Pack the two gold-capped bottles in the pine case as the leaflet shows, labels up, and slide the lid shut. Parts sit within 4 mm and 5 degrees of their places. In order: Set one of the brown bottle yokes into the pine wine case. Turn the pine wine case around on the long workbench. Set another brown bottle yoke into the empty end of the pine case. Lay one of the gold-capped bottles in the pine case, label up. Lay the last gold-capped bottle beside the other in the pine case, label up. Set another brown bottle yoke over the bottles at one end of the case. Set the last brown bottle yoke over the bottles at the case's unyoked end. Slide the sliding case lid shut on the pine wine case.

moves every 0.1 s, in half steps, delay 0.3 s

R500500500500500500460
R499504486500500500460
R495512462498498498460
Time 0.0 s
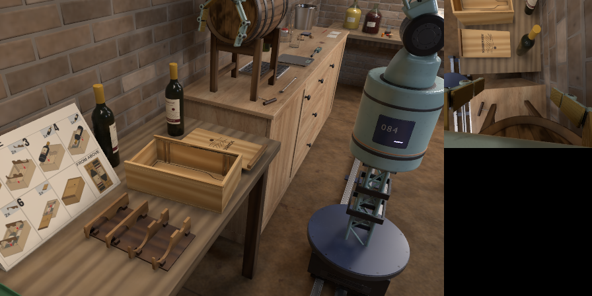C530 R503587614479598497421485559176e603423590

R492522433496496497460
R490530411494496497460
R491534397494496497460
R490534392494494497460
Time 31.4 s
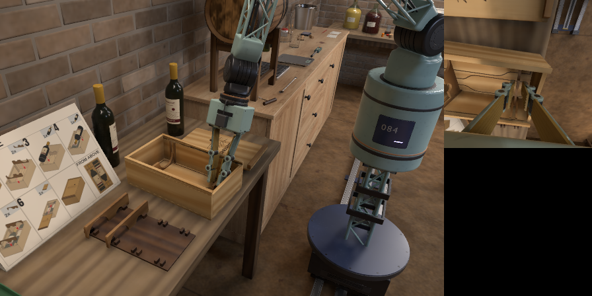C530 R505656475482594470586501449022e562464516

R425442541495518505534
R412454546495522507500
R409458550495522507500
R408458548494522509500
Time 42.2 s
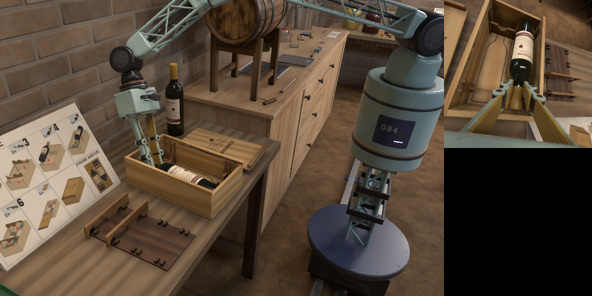C530 R452661491526587459451475417029e527521540

hold
hold
hold
hold
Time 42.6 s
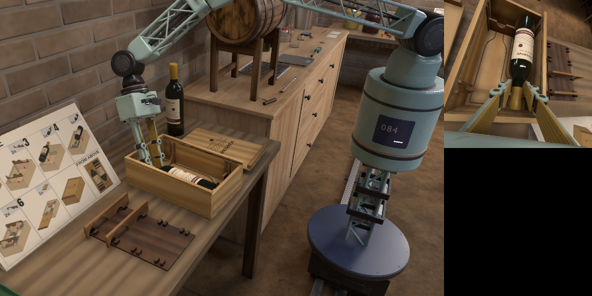C530 R452662490525587459450475417039e527521540

hold
R496478509
R491454517
R485428526
R482420529500500502500
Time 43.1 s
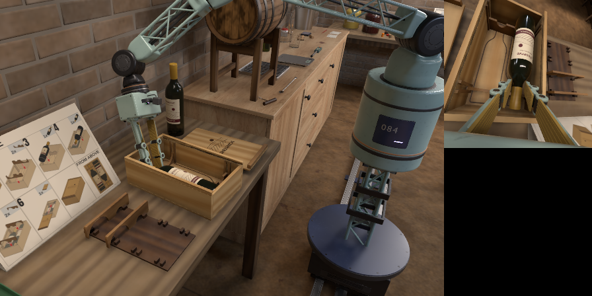C530 R452662491525588459450475417039e527520540

R485418536495506503500
R488422541488516508532
R491436545483526515500
R497448546484534521500
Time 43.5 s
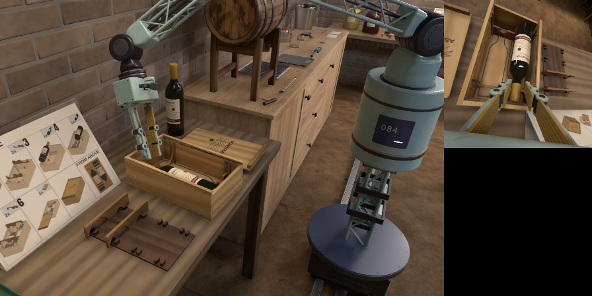C530 R449647496523588458450474417039e530509545

R501460547491540527500
R503468549499542528500
R505472550509542528500
R503474549519538528500
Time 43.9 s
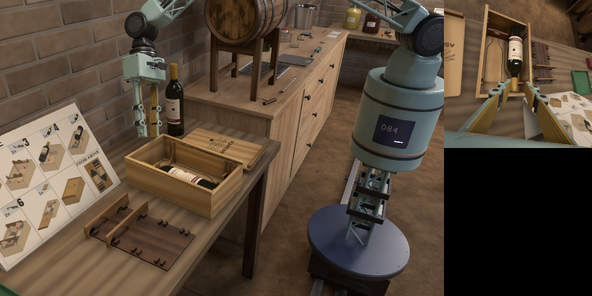C530 R447634506501584446439458433054e540485557

R506474546528534526500
R507474548538534524500
R506474552547534521500
R508472552551534520500
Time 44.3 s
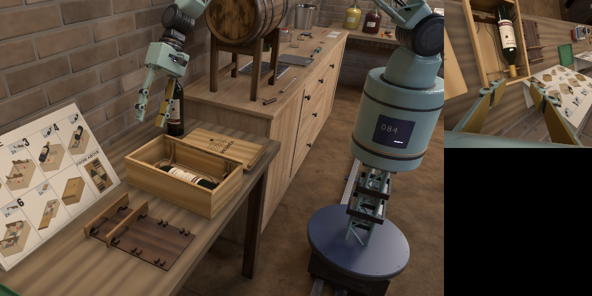C530 R448628517468584456432447450071e553465556

R508474552552534518500
R511478551552532518500
R513480551554532514500
R503474547555534510500
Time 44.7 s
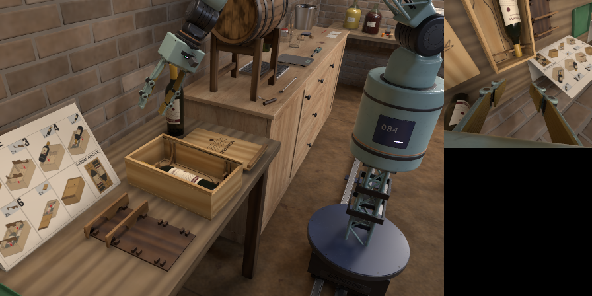C530 R449621528449585492427452452071e563454544

R504474545555538502500
R504474545551540497500
R504474545548546493500
R504472545543554488500
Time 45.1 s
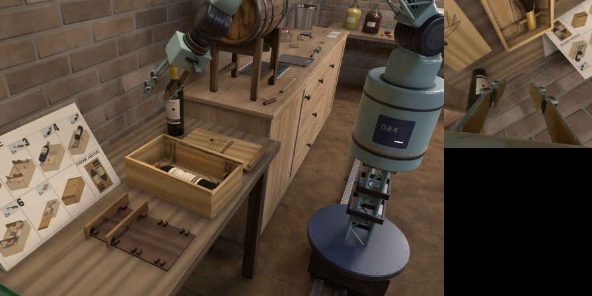C530 R452616540445576533420462453071e564457529

R502474545532560484500
R502476543522562482500
R502478541512560480500
R502484535504554480500
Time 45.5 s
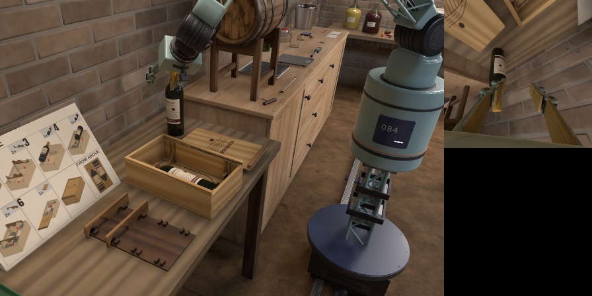C530 R454610551469565569405482475071e555471519

R499488528499542486500
R497492518497528493500
R495496507500512498500
hold
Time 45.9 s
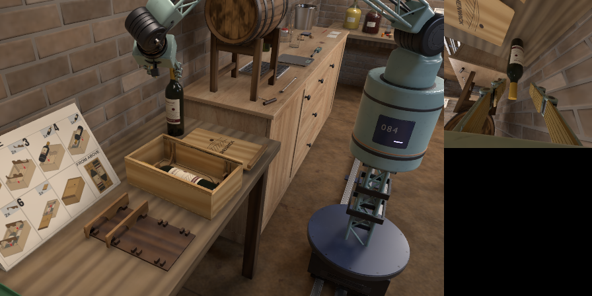C530 R456605560511564576401498515071e542490524

R494502499
hold
hold
hold
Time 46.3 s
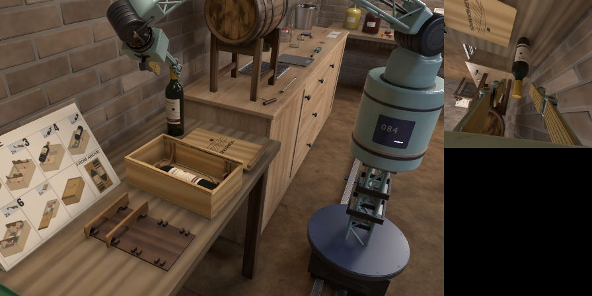C530 R456604561519565574403501524071e540493525

R496500499
hold
hold
hold
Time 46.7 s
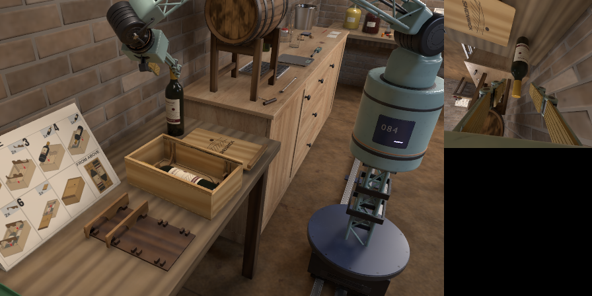C530 R455604561518564574403500524071e540494525

R503514519
R507532538500502500500
R510544553
R512544553
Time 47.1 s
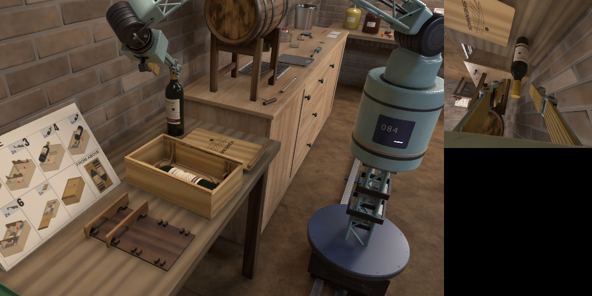C530 R455605562518564574403500524071e540494526

R512538545
R508528532
R505514517
hold
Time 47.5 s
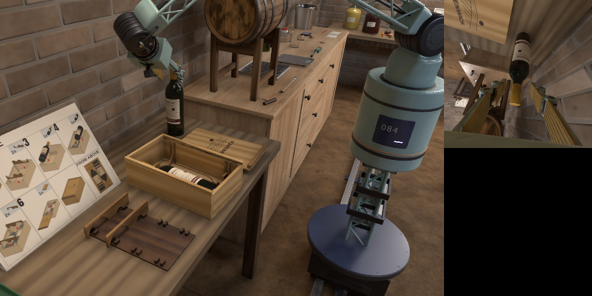C530 R458615573519564574403500525071e538495531

hold
R500500498500500500460
R500500500500500500460
R500500500500500500460
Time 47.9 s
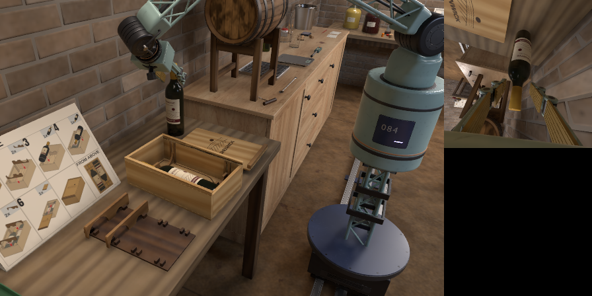C530 R458616575519564574403500525071e538495533

R500500500500500500460
R500500500500500500460
R498502500500500500470
hold
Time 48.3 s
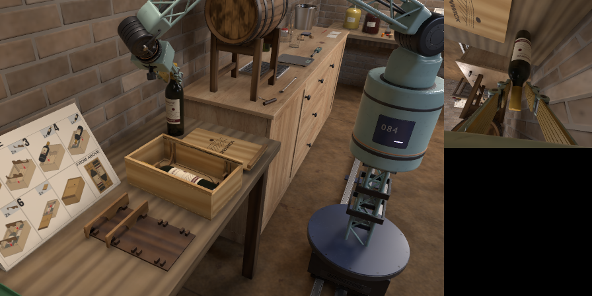C530 R459616575519564574403500525030e538495533

hold
hold
R500480500500498502500
R500456498498494502500
R505426493494484501500
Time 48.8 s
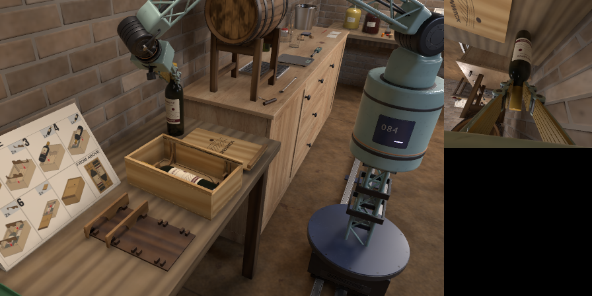C530 R459616575519564574403500525029e538495533

R512408482490474500500
R517410473490466500500
R524418460488462498500
R523430451487458495500
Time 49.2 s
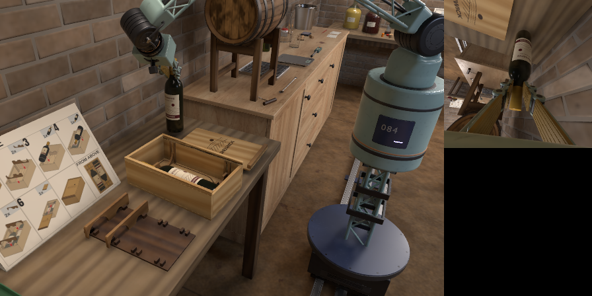C530 R459608575512567573401500516029e546479533

R529434442487456493500
R533438435485452493500
R534448429485448491500
R536452425486446489500
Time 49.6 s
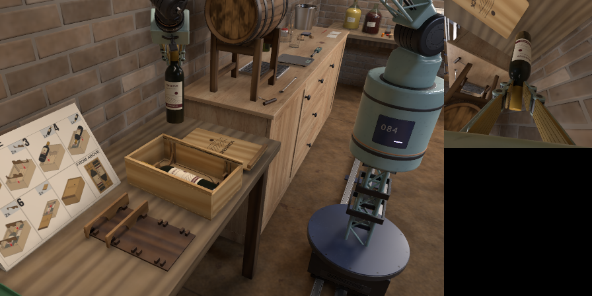C530 R464592566488573567401499484029e566454532

R537460424488448488500
R535466423492446486500
R533472423499446486500
R531478424507446485500
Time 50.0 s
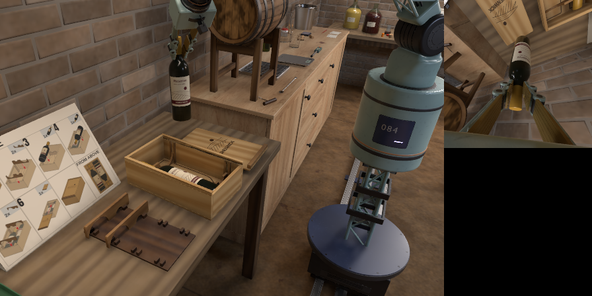C530 R472582549467581548418501442029e585436534

R529482430515446485500
R527486434519446485500
R526488438520448490500
R526492438520448492500
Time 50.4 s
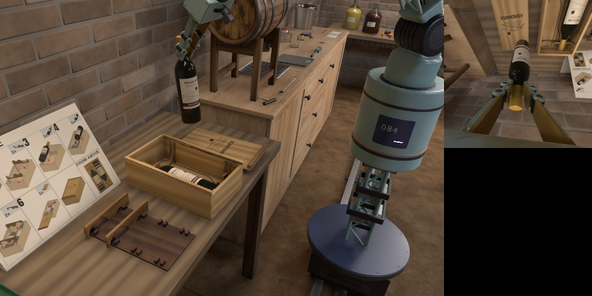C530 R478579535459583537445509417029e596428532

R528496440522448494500
R527496442523446496500
R527498444525446499500
R529500444525448499500
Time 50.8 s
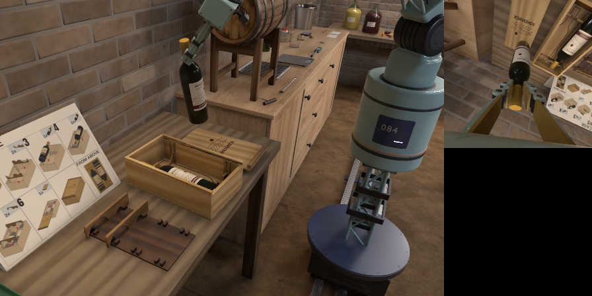C530 R483578521450581532482526405029e602426527

R529506442526448501500
R529508444526450503500
R526510448525452507500
R523510453523456506500
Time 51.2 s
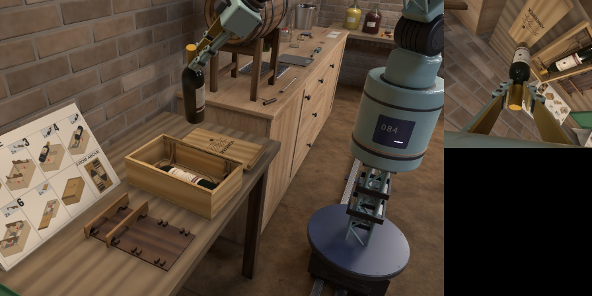C530 R488579509438575523519542412029e608424523

R520512457522460510500
R520516461522462510500
R517520463520462514500
R514526470518462514500
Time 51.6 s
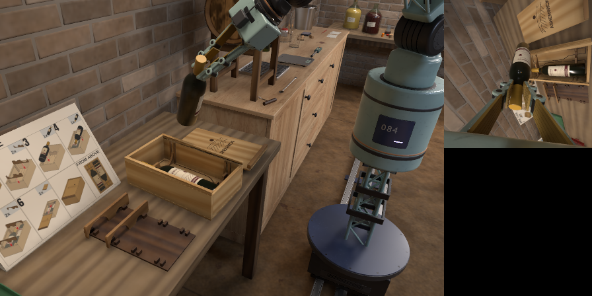C530 R494582497429569510545557431029e609424520

R511530476515464515500
R507530483514468513500
R505528487510474512500
R503514494506484509500
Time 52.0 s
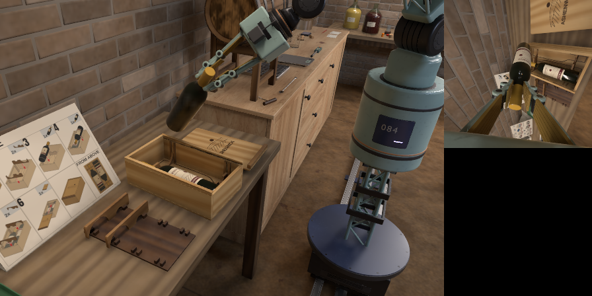C530 R497588489422562496557567452030e604428517

hold
hold
hold
R489506516499498508500
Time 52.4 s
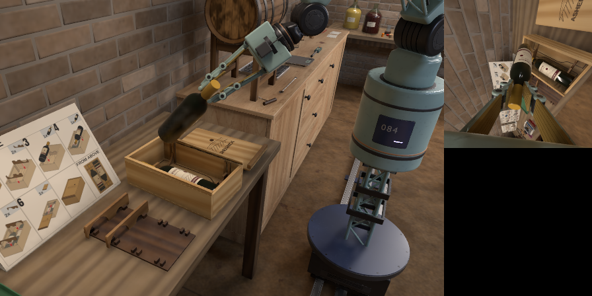C530 R499594487421560485561571464032e598431518

R480524531495496507500
R479546535497496506500
R485560524501498506500
R492564513
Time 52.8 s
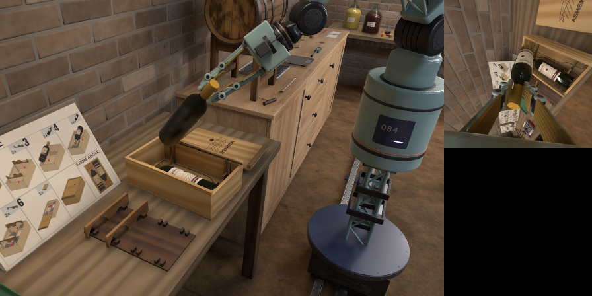C530 R497595489422560483562570464032e594433520

R493562507
R499546504
R499530504
R502522502506496503500
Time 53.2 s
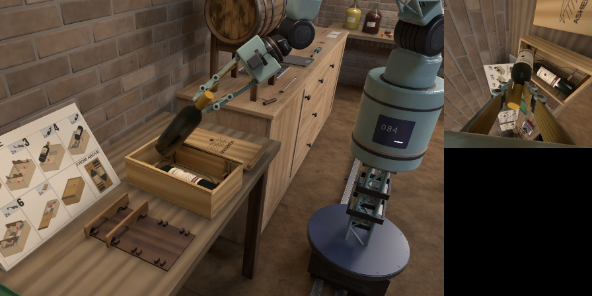C530 R494609493422559481561570463032e580445518

R504518499509492504500
R509512498516484503500
R511512496521476498500
R511512496523472494500
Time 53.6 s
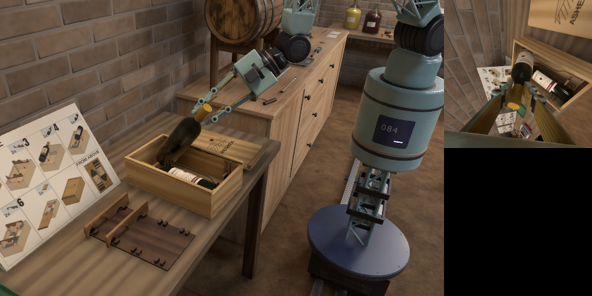C530 R494617493423561480564569466032e575449517

R509512496524470492500
R509510494522470492500
R509510494522470494500
R509512494520468494500
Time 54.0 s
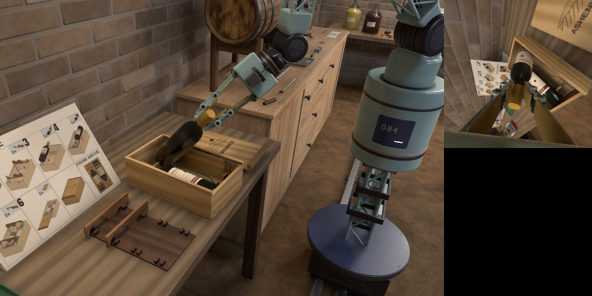C530 R496620492429566477570570486031e576447521

R509512494520468494500
R509510494518468491500
R508510491518470489500
R507510495520470492500
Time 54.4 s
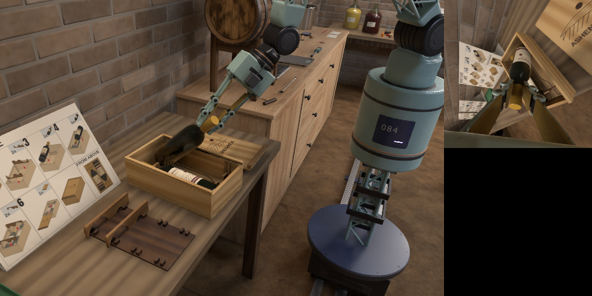C530 R497623491440575473575565513029e577445524

R507508495522472494500
R507508493523474494500
R508510491524474492500
R508514491524474492500
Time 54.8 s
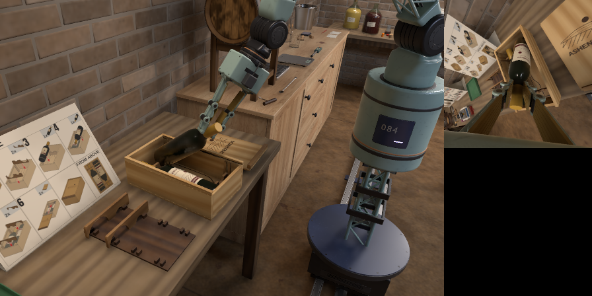C530 R499626490453584474575554539029e578444525

R508516491522474492500
R508516489522476490500
R508518487523476488500
R511522486523476488500
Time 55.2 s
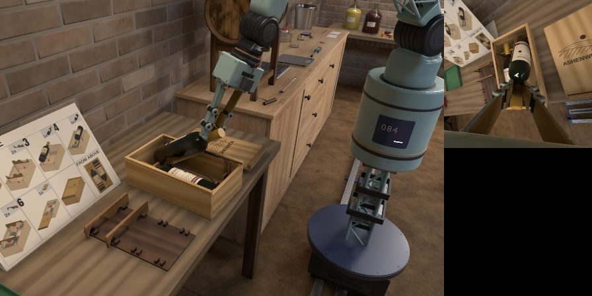C530 R500629488464592484569538561029e578446520

R508524487523478488500
R508524489526480491500
R508526489530482493500
R508528487531484498500
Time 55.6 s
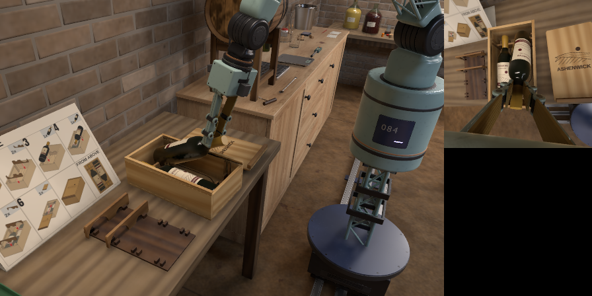C530 R501634486475597496560518578029e576451513

R508530487533486500500
R508538487533486500500
R510544488531488500500
R510548490522494502500
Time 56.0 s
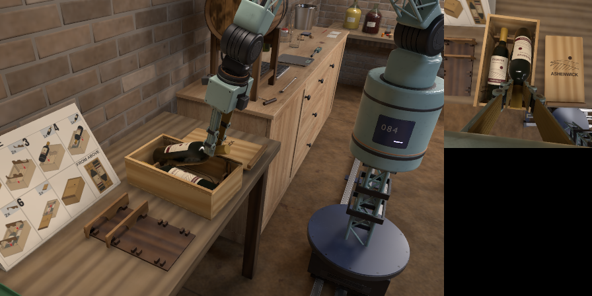C530 R502640484480597517551496586029e574460499

R508546491512498502500
R505528497
R502510498
hold
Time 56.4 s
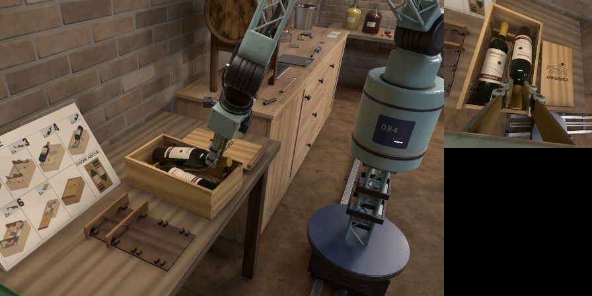C530 R504649481478591536547477585029e572472485

hold
R502514498501500496500
R500528500503502494500
R498538500505502493500
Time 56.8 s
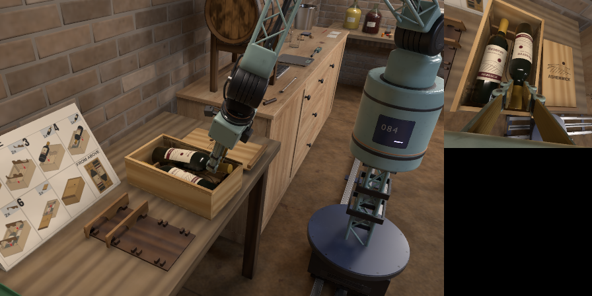C530 R504652482478591536547477585029e571473485

R500534500503504493500
R500528500499504494500
R497524504499502496510
R497516504496502497509
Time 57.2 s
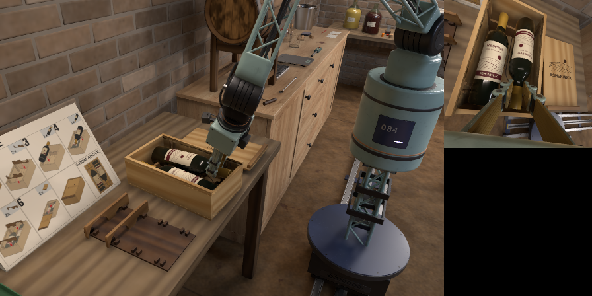C530 R504658481483590540548472583029e567481482

hold
hold
hold
hold
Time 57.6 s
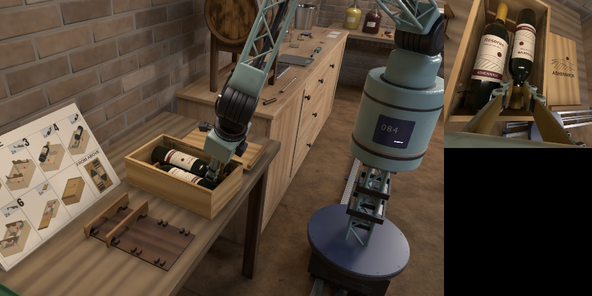C530 R504662481485590540549471582038e565484482

hold
hold
R502500500
hold
hold
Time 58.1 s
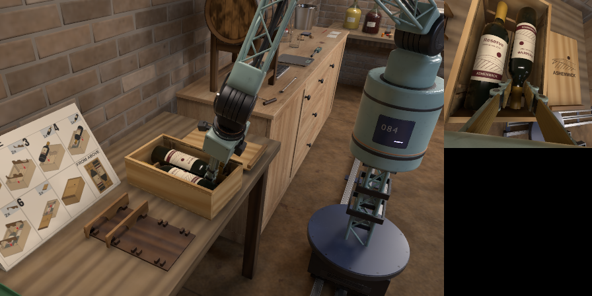C530 R504662482486591540549472582039e565484482

hold
R504474491
R507448483
R511422476
R508416471500502500500
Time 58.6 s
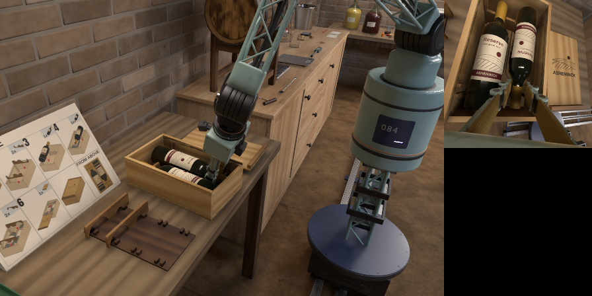C530 R504661481486591540549472582039e566483482

R501422472496514501500
R492436476489528504497
R483454483485538505500
R478464486482546507500
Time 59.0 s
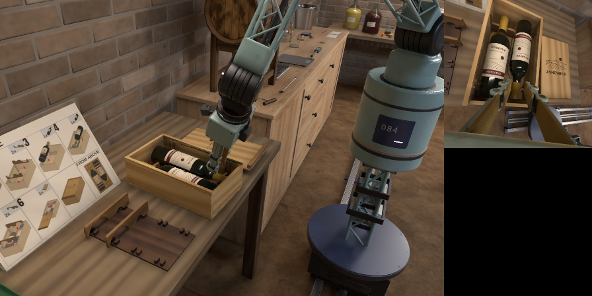C530 R506644475486591539552474581039e574471484

R472474487478554508500
R468478488476560510500
R465482489476564510500
R463488489476564508500
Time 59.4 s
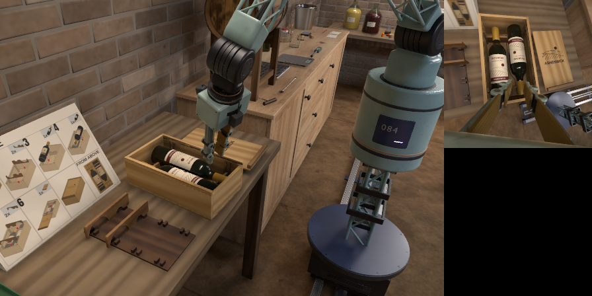C530 R501635472492595531578487562036e573467490

R465492489475564505500
R465494491475564503500
R465494491477564504500
R463496489477564502500
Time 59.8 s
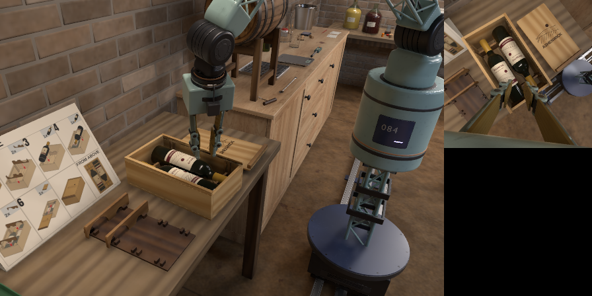C530 R494632469497599517598499519036e569466497

R463496489478564500500
R463498491476564498500
R463500491476564498500
R463500491478564496500
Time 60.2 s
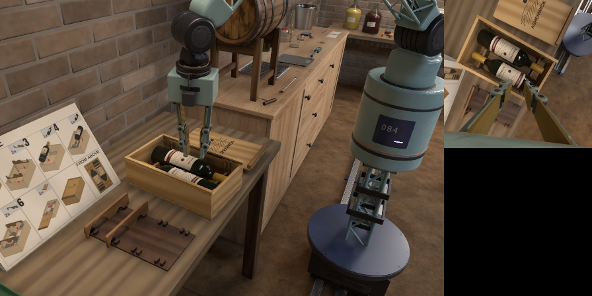C530 R486631467501600502596500471036e564467504

R463500489479564494500
R463502489477564492500
R463504491478564490500
R463506491478564488500
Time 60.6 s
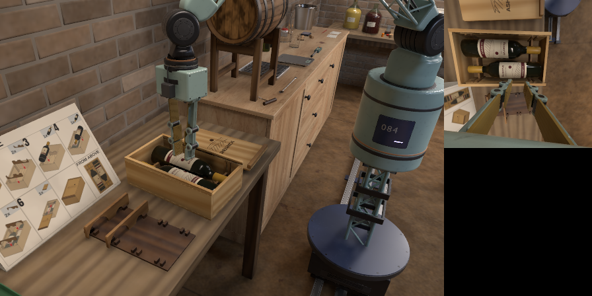C530 R478631465501599486571490430036e560469511

R463508489478564488500
R463508489478564486500
R463508489478564486500
R461512491479562484500
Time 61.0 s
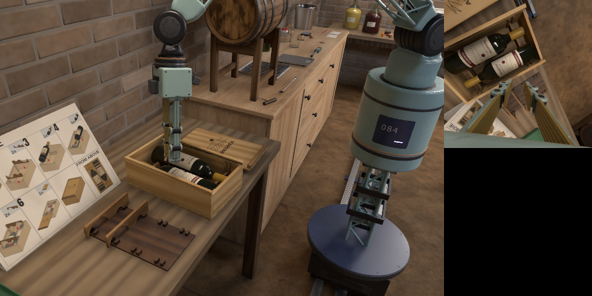C530 R470632462499596472529473408036e555473517

R463514491479562482500
R463514491479562480500
R463516489477562479500
R463516489477560479500
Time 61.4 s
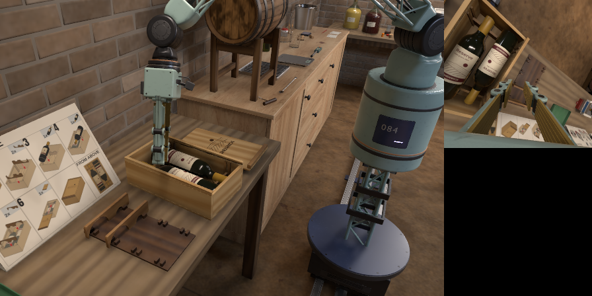C530 R462634460495591459480459411036e550478521

R461518489478560477500
R461518489478560477500
R461522491478560476500
R463524489476558475500
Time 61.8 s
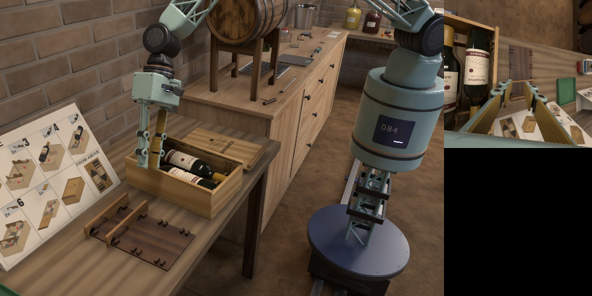C530 R454637458490586449437455437036e546484524

R463524489476558475500
R461528489477558473500
R461528489475558471500
R461530489475558471500
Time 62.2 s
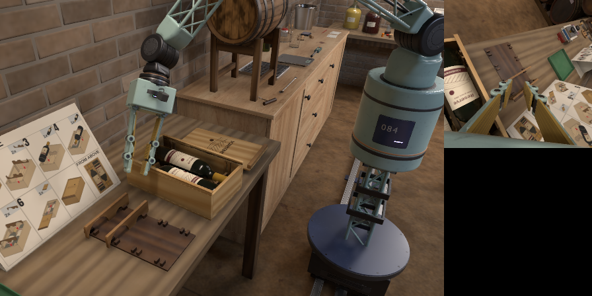C530 R446642456482580442409464478036e541491526

R461530489475556473500
R465530489476552475500
R473526493481540480500
R483516495488526488500
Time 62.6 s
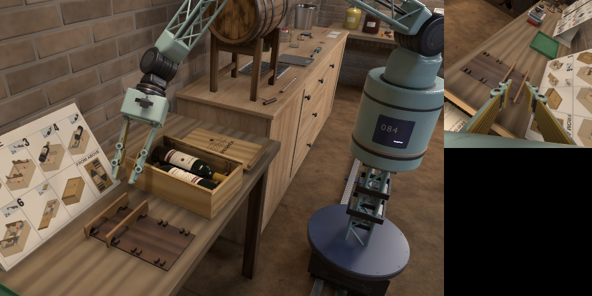C530 R437647453474574438404486524036e537499526

R490508498493514495500
hold
hold
R497514493
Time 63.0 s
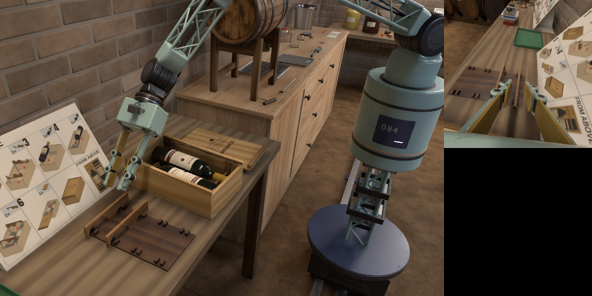C530 R433651452469571437410501544036e536504525

R493532484
R490550478
R488556475
R488552477
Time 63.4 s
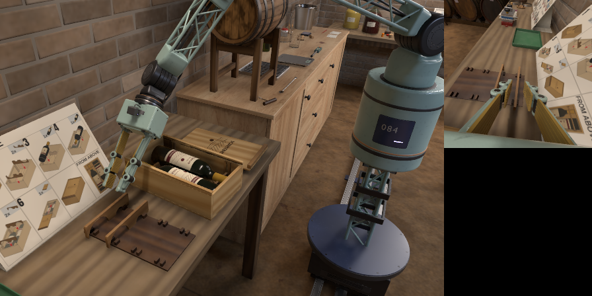C530 R432654451469571437410500545036e535507524

R493546482
R496534487
R496528491
R497516495
